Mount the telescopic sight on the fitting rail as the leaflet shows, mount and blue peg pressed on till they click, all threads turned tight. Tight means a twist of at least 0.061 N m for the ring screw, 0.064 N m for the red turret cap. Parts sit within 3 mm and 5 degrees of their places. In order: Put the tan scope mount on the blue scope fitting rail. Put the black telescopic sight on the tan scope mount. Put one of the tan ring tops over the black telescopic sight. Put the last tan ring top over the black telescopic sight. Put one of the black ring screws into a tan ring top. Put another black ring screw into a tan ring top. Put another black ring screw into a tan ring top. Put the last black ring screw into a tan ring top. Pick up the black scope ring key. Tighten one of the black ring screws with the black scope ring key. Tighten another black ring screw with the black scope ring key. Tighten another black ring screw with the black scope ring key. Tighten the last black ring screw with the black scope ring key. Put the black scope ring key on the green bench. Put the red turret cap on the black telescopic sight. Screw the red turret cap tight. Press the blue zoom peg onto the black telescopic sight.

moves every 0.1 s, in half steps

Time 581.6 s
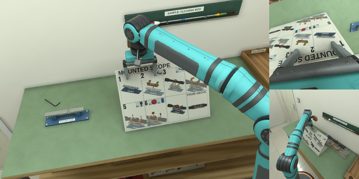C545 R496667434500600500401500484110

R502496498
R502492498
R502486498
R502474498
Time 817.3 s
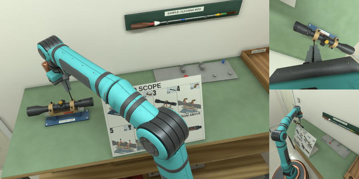C545 R411682432500600500440500420003

R501496499500350500500
R503496498500352500500
R504496499500352500500
R504496499500350500500
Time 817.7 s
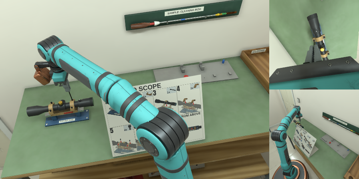C545 R411682432500600500516500401003

R502498500500350500500
R502498499500350500500
R503498499498350499500
R503496500498350499500
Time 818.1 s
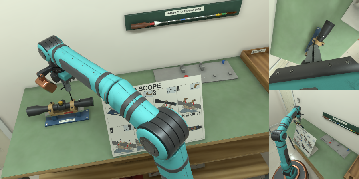C545 R411682432500600500583500445003

R502496499500350500500
R502496499500352500500
R501496498500360500500
R502498498500374500500
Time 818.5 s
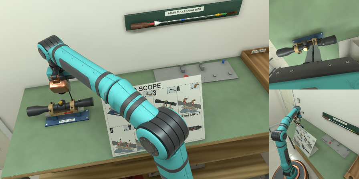C545 R411681432500600500598500521003

R502500498500408500500
R502504499
R503508499
R503510499
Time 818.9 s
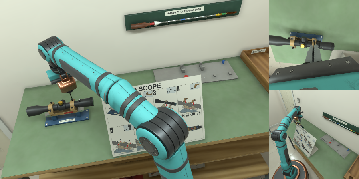C545 R411683432500600500587500550003

hold
R502502497500498500500
R504502498
hold
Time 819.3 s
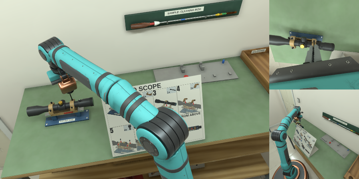C545 R411684432500600500586500551003

hold
hold
hold
R503498499500532500507
R504498498500566500500
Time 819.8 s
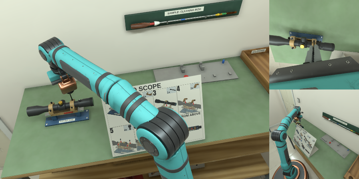C545 R411684432500600500586500550003

R504498497500602500500
R503498497501626498500
R502498499501640498500
R502498498500646500500
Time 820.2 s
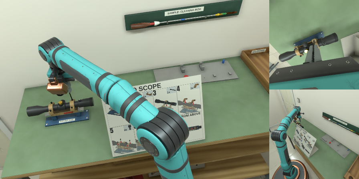C545 R411684432500600500599500489004

R504498498500648500500
R503498497500648500500
R503498498500648500500
R503498497500648500500
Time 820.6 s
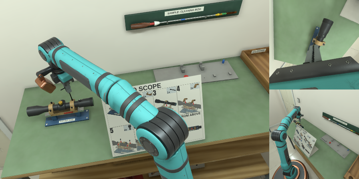C545 R411684432500600500560500420004

R502498497500648500500
R504498497500648500500
R503498497500648500500
R502498498500650500500
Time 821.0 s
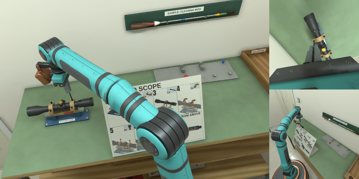C545 R411684432500600500484500401004

R502498498500650498500
R501498497499650498500
R502498499502648499500
R501498499501648499500
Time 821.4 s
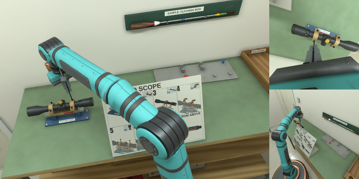C545 R411684432500600499417500444004

R501498498500648500500
R503498499500648500500
R502498498500648500500
R502498498502646500500
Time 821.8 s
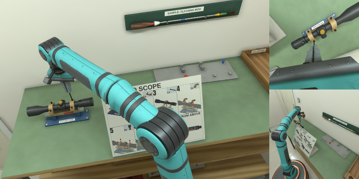C545 R411684432500600499402500522004

R502496500502636500500
R502496499500622500500
R502496499500604500500
R503496500500590500500
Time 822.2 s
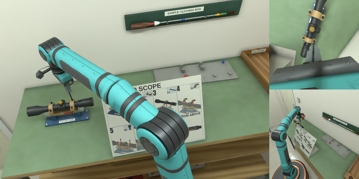C545 R411684432500600500439500579004

R503496500500582500500
R503496499500578500500
R503496499500578500500
R503496499500574500500
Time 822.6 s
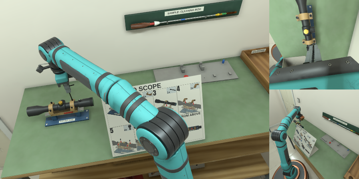C545 R411684432500600500478500598004

R502496498500554500500
hold
hold
hold
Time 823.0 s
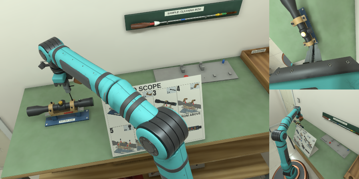C545 R411684432500600499501501600004

hold
R502496498502502500500
hold
hold
R502496500502476500505
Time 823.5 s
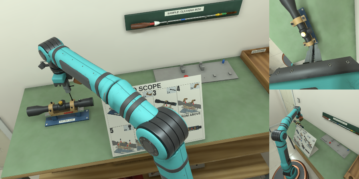C545 R411684432500600500502500600004

R502494500500454500500
R502486500500456500500
R502478498502472500505
R502474498
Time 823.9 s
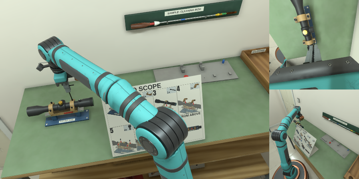C545 R411683432500600499481501598004

R502472498502494502500
R500466498500492502500
R500456498500486500500
R497448497500468500500
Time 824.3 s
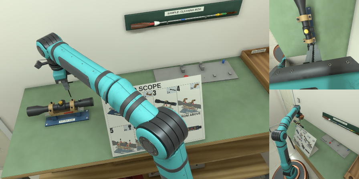C545 R411679432500600500478500597003

R493446496500444500500
R487456494500414500500
R482470496500390500500
R479484494500370500500
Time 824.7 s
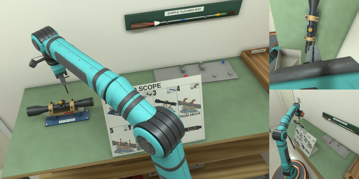C545 R409671432500600500441500581003

R475492494500360500500
R475496494500354500500
R474496493500350500500
R476498492500350500500
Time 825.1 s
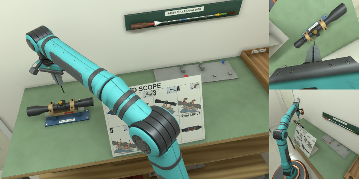C545 R404670431501600500401501516003

R477500494498348502500
R476500495498350502500
R477498494499350502500
R475498492500350500500
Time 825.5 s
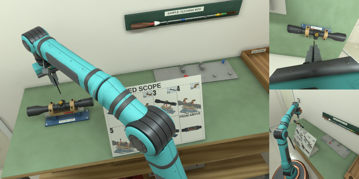C545 R400671431500600500421500438003

R475498493500348500500
R475498492500348500500
R475500495500348500500
R476498495500350500500
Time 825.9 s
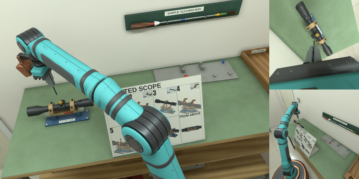C545 R396671430501600500492500400003

R475498494500350500500
R475498493498350500500
R475498493497350501500
R475500495499352502500
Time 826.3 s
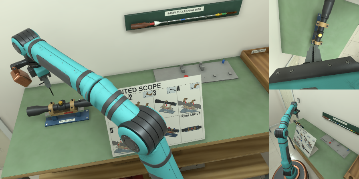C545 R392671429501600500560500420003

R477506495500358500500
R478512494500370500500
R482518495500390500500
R486520495500416500500
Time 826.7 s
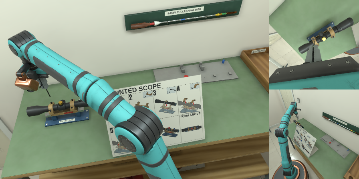C545 R387673428500600500600500490003

R494518497500444500500
R498516496500468500500
R500510498
hold
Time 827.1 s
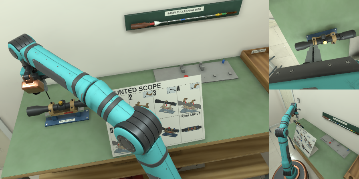C545 R386676428500600500599500515003

hold
R502496498500498500500
hold
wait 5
R502510498
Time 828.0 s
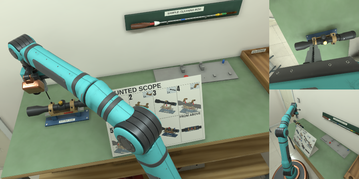C545 R386677428500600500599500517003

R503524496
R501528496
R503524496
R502518498
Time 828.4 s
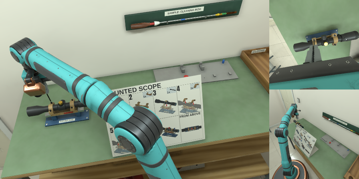C545 R386681428500600500599500517003

R502514498
R502510498
hold
hold
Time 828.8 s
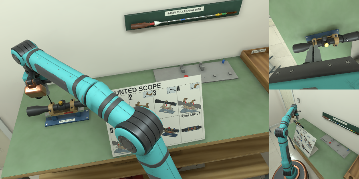C545 R386683428500600500599500517003

hold
hold
R502496498500534500500
R502498498500568500500
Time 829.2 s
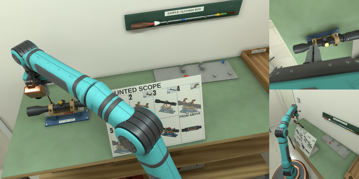C545 R386683428500600500600500509003

R504498499500606500500
R504498498502626500500
R504498498500640500500
R503498497500646500500
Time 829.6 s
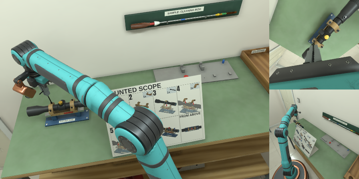C545 R386683428500600500588500453003

R504498498500648500500
R503498497500648500500
R503498497500648500500
R504498497500648500500
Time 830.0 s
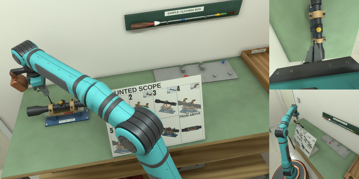C545 R386683428500600500517500401003

R503498497501648498500
R502498498500648498500
R502498498500650498500
R503498497500650500500
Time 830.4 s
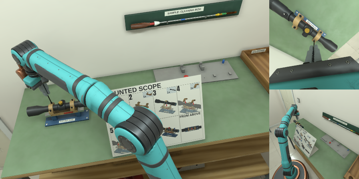C545 R386683428500600500449500414003

R503498498500650500500
R503498497500648500500
R501498498500648500500
R501498498501648498500
